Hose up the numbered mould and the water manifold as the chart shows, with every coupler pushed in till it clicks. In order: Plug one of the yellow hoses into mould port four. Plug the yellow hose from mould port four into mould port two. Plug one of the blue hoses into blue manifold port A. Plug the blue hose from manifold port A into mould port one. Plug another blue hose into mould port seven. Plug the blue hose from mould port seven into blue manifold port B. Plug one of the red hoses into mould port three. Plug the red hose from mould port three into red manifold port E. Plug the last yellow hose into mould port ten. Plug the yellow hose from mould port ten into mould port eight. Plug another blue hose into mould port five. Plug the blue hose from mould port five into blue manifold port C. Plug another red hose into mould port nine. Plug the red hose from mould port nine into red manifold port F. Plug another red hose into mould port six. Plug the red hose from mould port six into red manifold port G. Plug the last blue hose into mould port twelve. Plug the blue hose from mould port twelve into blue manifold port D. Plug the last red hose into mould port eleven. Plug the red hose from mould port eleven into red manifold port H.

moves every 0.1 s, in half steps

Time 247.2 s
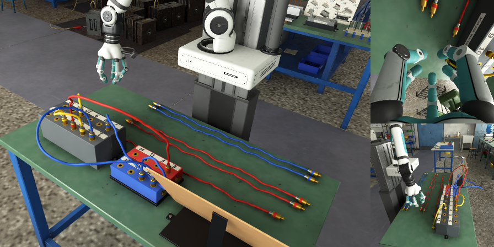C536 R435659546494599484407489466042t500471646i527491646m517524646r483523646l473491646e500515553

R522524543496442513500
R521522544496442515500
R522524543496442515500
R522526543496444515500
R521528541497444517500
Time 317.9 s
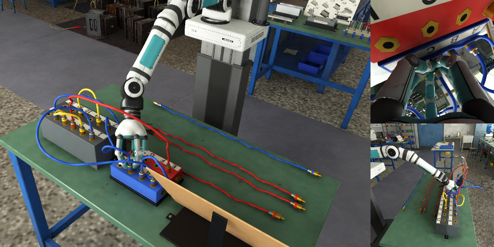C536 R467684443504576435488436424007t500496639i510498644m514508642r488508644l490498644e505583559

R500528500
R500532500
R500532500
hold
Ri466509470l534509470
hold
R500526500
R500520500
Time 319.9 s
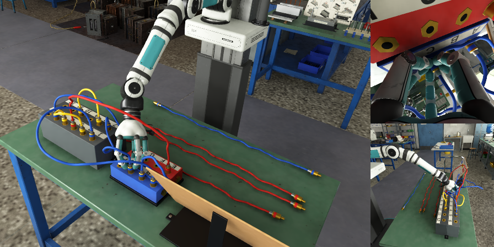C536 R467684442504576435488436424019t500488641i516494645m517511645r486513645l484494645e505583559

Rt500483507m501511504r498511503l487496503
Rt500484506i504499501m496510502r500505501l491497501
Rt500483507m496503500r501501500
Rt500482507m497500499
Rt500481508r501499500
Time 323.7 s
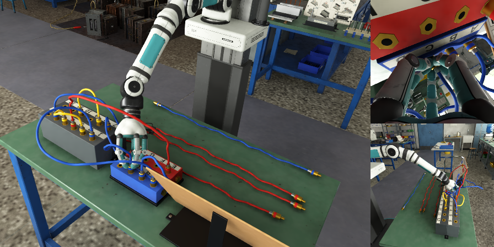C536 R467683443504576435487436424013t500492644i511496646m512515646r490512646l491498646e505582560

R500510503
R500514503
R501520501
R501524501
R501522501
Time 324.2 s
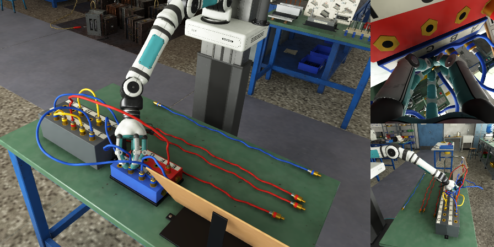C536 R467684443505575434487435425013t500492643i512496646m512516646r490512646l491498645e505583560

hold
hold
R501516501
R501512501
R501506501
R501504501
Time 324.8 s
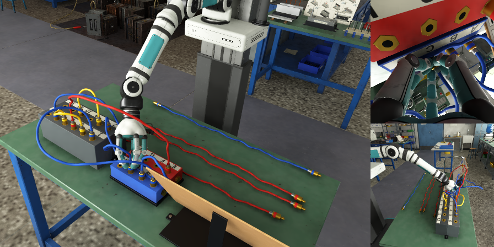C536 R467684443505575434487435425013t500492643i511496646m512515646r490512646l491498645e505583560

R501502501
R501500501
hold
Rt500520485i466511470m477470472r522472472l534509470
Rt500515489i472509478m481476479r518477479l527507478
Rt500515490i472509479m481476480r518478480l527507479
R500500503
hold
Rt500513491i475508481m483478482r517480482l524506481
Rt500502497i488504491m490488491r509490491l510502491
Rt500490502i504499499m498499498r500502499l494497499
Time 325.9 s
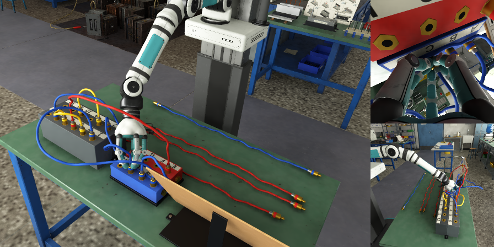C536 R467683443505576435487436425014t500491644i512496646m512515646r489512646l490498645e505582560

Rt500486503i510497501m501504500r497507501l488495501
Rt500486503i512497501m502504500r497508501l486495502
Rt500487503i509498501m501504500r497508501l490496502
Rt500488504i504499500r499503500l496498501
Rt500488504m500501500
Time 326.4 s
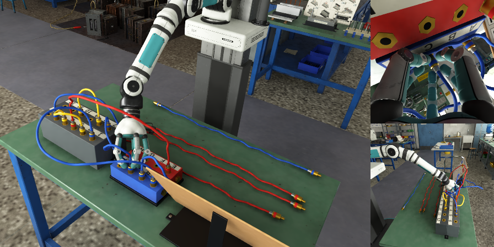C536 R467683442505575434487435425029t500482643i523492646m514520646r486520646l477492646e505582560

Rt500487505i499500500m500499500r500499500l501500500
Rt500495503i497501499m498497499r502497499l503501499
Rt500501500i491503496m495493496r505492496l509503496
Rt500505498i487505493m492489493r508488493l513505493
hold
Rt500501500i496501498m494493496r503496498l504502498
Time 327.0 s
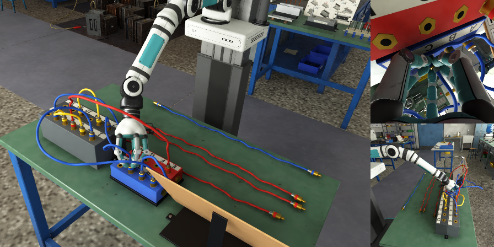C536 R467683442505575434487435425018t500485642i512496641m512516644r490512643l488496641e505582560

Rt500491505i511496506m502504503r495508505l489496506
R500490506t500487505i517494507m505508503r492513505l483494507
R500464506503500500500t500484504i519494506m507512503r489517505l482494505
R503448520509500497500t500481502i513496501m507511501r492512501l487496501
R511448545511500495500t500486500i510497499m506509500r494508499l489497500
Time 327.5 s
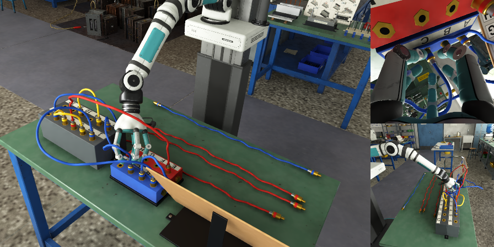C536 R467677444506577437486438423048t500469647i530490648m518526647r481527648l471491647e505576561

R526462572516500493500t500489500i509497499m506508499r495506499l490497500
R544474591520500492500t500491500i510497500m506508499r494507499l489496500
R558486603521500490500t500491500i511497500m507509500r494509500l489496500
R569492606523498492500t500490500i511496500m507509500r493509500l489496500
R575496609523498492500t500489500i511496500m507509500r493510500l489496500
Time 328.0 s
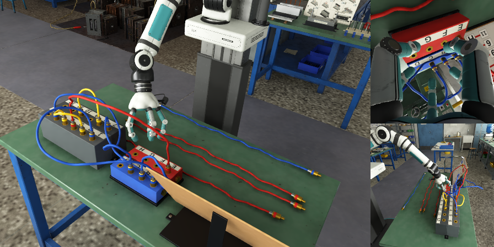C536 R480670468511586450482453414078t500452647i544486647m527538647r473538647l456486647e510552568

R578498609520500492500t500489500i511496500m507510500r493510500l488496500
R568498613520498495500t500489500i512496500m507510500r493510500l488496500
R551494618521496496500t500489500i512496500m507510500r493510500l488496500
R506492609526494495500t500489500i512496500m507509500r493509500l489497500
R442488590533490493500t500489500i511497500m507509500r493509500l489497500
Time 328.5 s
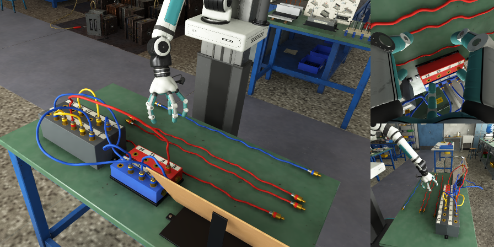C536 R493669498516593468482470406113t500435647i561480647m538552647r462552647l439480647e515535578

R396486576535486493500t500489500i511497500m507510500r493509500l489497500
R380486569534486498500t500489500i511497500m507510500r493510500l489496500
R379486568530486502500t500487500i511496500m507510500r493510500l489496500
R380486566527486505500t500489500i511496500m507509500r493509500l489496500
R380494566527486507500t500490499i511496499m507509499r494509499l489497499
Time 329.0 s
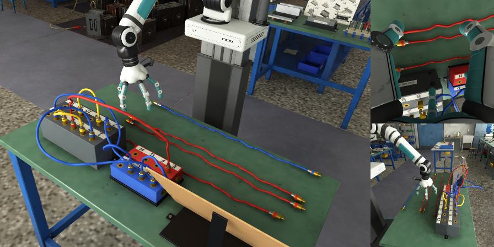C536 R464665517520598497494498400151t500416647i579474647m549567647r451567647l421474647e502541582

R383508563528488509500t500494500
R407538551521490510500t500497500i503499500r498503500
R444574532511494511500
R474590517504496510500
R490582507500498508500
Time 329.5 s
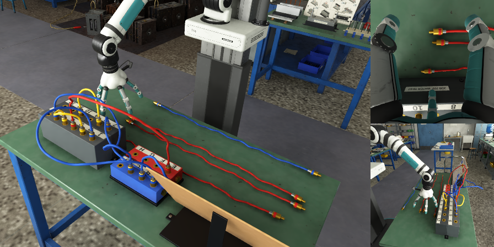C536 R444677529512598513502513401158t500410647i586472647m553573646r447573647l414473646e492554579

R497558503
R501526501
hold
R501500501
hold
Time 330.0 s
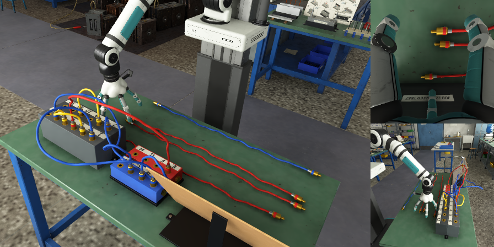C536 R443684529510599513502513401158t500410647i586472647m553573646r447573647l414473646e491558578

R496510499503500500500
R486526497506500497500
R486536497507500496500
R493534498
R500530500
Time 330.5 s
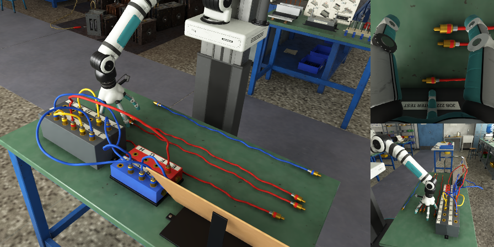C536 R441691528512598517502517401158t500410647i586472647m553573646r447573647l414473646e488567576

R501530501
R504524507
R512514519
R517504526
R518502527
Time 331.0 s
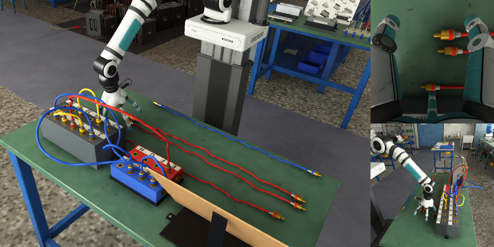C536 R443696531512598517502517401158t500410647i586472647m553573646r447573647l414473646e488567576

R518502527
R518502527
R517496526
R515490521
R510476513
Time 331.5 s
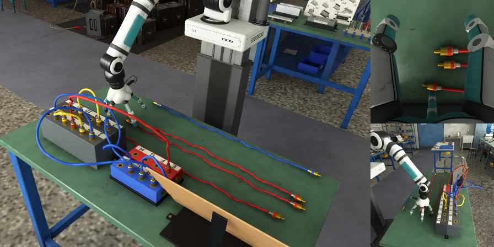C536 R447695537511598516502516401158t500410647i586472647m553573646r447573647l414473646e489560578

R504462504
R499462499
hold
hold
hold
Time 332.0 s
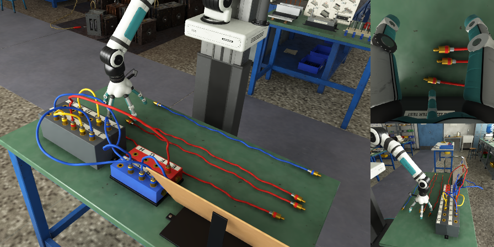C536 R448688538512598517502516401158t500410647i586472647m553573646r447573647l414473646e491556579

hold
R492482486496478501500t500504500i497501500m497496501r502497500l504501501
R481464469491454503500t500507500i493502500m495493501r504494500l508502501
R475454457489440505500t500510500i491503500m494491500r506492500l510503500
R474454456490434507500t500510500i490503500m494492500r506492500l511503500
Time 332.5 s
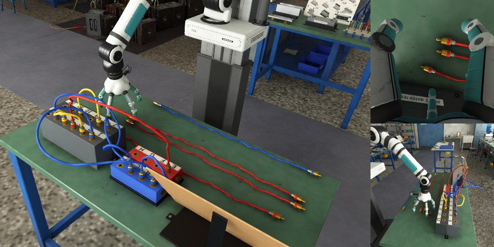C536 R444682532505599514529512405149t500417647i579474647m548566647r451567647l422475647e493553579

R475464457491430508500t500508499i490503499m494492499r506492499l510503499
R481486466494430508500t500506500i490503500m494492500r506492500l510503500
R489524480496434510500t500505500i490503500m493491500r506491500l510503500
R496556493497444508500t500506500i490504500m493491500r506491500l510503500
R500566500498464507500t500507500i490504500m493491500r507491500l511504500
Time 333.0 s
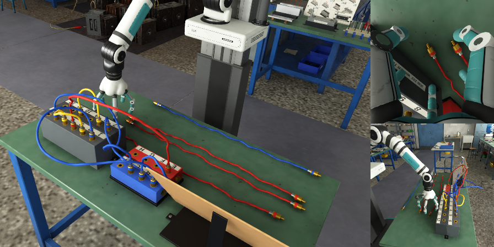C536 R439683524491599508579512439120t500429647i563479647m539553647r461554647l437479647e495554577

R501558501t500508500i490504500m493491500r507491500l511504500
R501534501499498501500t500508500i489503500m493491500r507491500l511504500
Rt500509500i489503500m493490500r507491500l511504500
Rt500509500i489504500m493490500r507491500l511504500
Rt500509500i489504500m493490500r507490500l511504500
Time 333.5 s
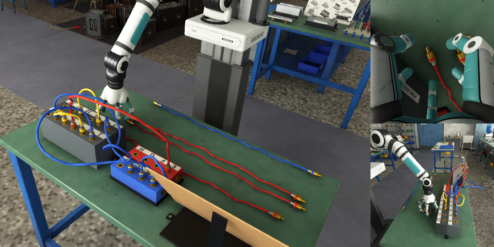C536 R439691523489599507582513444089t500442647i548484647m529540647r471541647l453485647e494558575

Rt500509500i489504500m493490500r507490500l512503500
Rt500510500i488504500m493490500r507490500l512503500
Rt500510500i488504500m493490500r507490500l512503500
Rt500511500i492502500m497495500r504494500l505502500
Rt500511500i494502500m497495500r503495500l505502500
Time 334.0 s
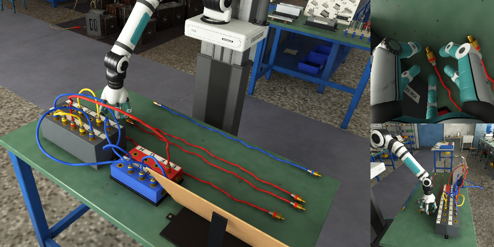C536 R439691523489599507582513444057t500457647i532490647m519526647r480527647l469490647e494558575

Rt500511500i496501500r503496500
Rt500508500i498501500m499499500r501499500l501501500
Rt500506498i489504496m493491496r507491496l511504496
Rt500501500i499500500m499499500r501499500l501500500
Rt500503500m500501500
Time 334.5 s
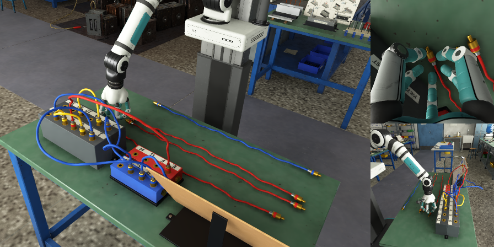C536 R439691523489599507582513444038t500469646i523493645m515520645r485520645l476492645e494558575

Rt500507498i493502497m495494497r505493497l508502497
Rt500502500i502499500m502502500r499502500l498499500
Rm502502501
Rr496505502
hold
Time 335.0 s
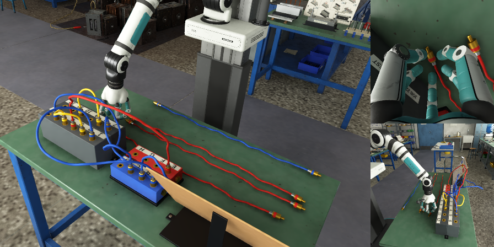C536 R439691523489599507582513444040t500471646i526491646m516522646r484522646l474491646e494558575

Rl499500501
hold
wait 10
R500510494500520500500
R497520489500540497500
R497526489500536497500
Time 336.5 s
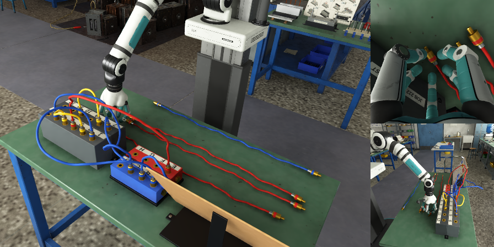C536 R439693522492599509571512430041t500471646i527491646m517523647r483523647l472491647e493562574

R499526496500520500500
R500522500
R500516500
R500514503
R500514503
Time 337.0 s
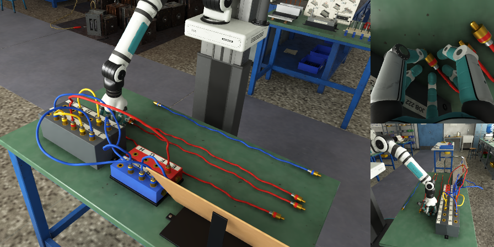C536 R439698521492599509567512427041t500471646i527491646m517523647r483523647l472491647e492567572

R499510504500502500500
R499508504
R499508504
R500510503
hold
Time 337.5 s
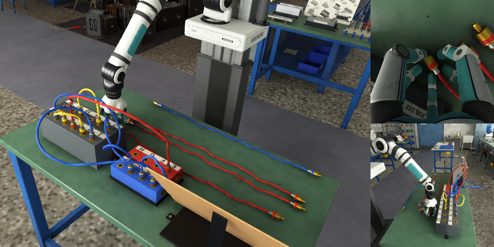C536 R438700522492599509566512426041t500471646i527491646m517523646r483523646l472491647e491568572

Rt500500501
Rm500501500
hold
Rr500501500
Rt500503500i499501500m499499500r501499500l502501500
Rt500506500i496502500m497496500r503496500l505502500
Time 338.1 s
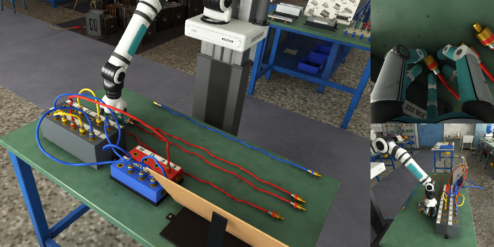C536 R438700522492599509566512426041t500471647i527491646m517523646r483523646l473491647e491568572

Rt500501499
R501504501500498500500i496501500m497496500r503496500l505502499
Rt500498500i496501500m497496500r503496500l505502500
Ri496501500m497496500r503496500l505501500
R501504501501500501500t500499501i496501500m497496500r503496500l505501500
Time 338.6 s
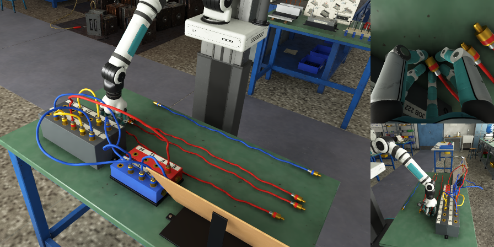C536 R438700522492599510567513427030t500473646i521493646m512517647r488517647l480494647e491569572

R501502501508494509500i496501500m497496500r503496500l505501500
R503500500515488516500i496501500m500501500r503496500l505502500
R504500499522484523500i496502500m501501500r503496500l505502500
R506500497528482529500i495502500r500500499l506502500
R509500497528480532500i499500500l504501499
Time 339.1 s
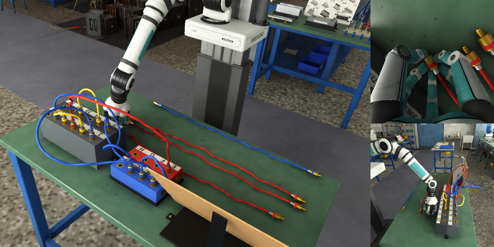C536 R438699521474594523570535438027t500472647i517495647m511516646r490513647l486495648e497571567

R509502497526480533500t500504499i497501498m498497499r503497498l503501498
R507502499526478536500l503501497
R506500497525478537500r503496499
R507500499522478537500m499499499l504501498
R507500499521480538500
